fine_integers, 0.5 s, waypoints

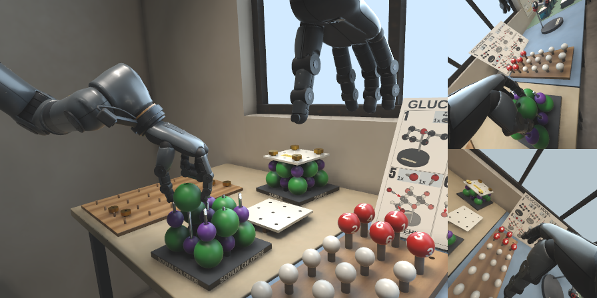R 502 -340 293, 0 0 -100, 100 0 0, 96, tips 17 -13 122, 29 106 123, 6 107 125, -18 107 121. L 438 -82 139, 0 -1 -100, -79 61 0, 28, tips 16 -15 123, 26 -74 125, 6 -45 64, -14 -43 56. Base. Camera 174 -570 329, 57 80 -20, 80 -59 -8
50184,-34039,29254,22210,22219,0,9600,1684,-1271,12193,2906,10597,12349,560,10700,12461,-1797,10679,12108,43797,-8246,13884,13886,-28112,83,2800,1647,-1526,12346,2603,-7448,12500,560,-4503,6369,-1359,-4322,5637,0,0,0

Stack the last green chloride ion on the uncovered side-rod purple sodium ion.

50192,-34042,29244,22210,22218,0,9600,1682,-1266,12195,2905,10593,12351,560,10697,12462,-1797,10676,12109,43803,-8247,13197,13896,-28105,82,1300,1947,-3256,12053,2506,-5871,12085,560,-4509,6367,-1351,-4331,5639,6,7,4
